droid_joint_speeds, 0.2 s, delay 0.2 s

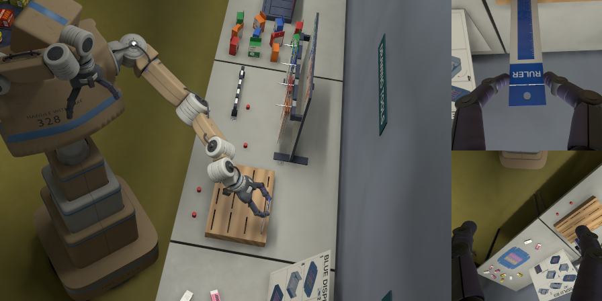R joints 156 -18 -124 50 62 107 -152, 253 49 537, 9 0 -100, 0 100 0, 126, tips 0 -74 146, 0 74 147. L joints 67 21 -39 47 -27 -77 -4, 661 438 207, 47 53 -71, -74 67 0, 41, tips 0 29 146, 0 -29 146. Torso joints 577. Base. Camera 1239 -230 1729, -45 36 -82, 54 84 7

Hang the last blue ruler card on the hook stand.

[0.00, 0.00, 0.00, 0.00, 0.00, 0.00, 0.00, 0.00, 0.000, 0.000, 0.000, 0.000, 0.000, 0.000, 0.07, 0.00, 0.11, 0.05, -0.09, -0.12, -0.04, 0.79, 0.000, 0.000, 0.000, 0.000, 0.000, 0.000, 0.000, 0.000, 0.000, 0.00]
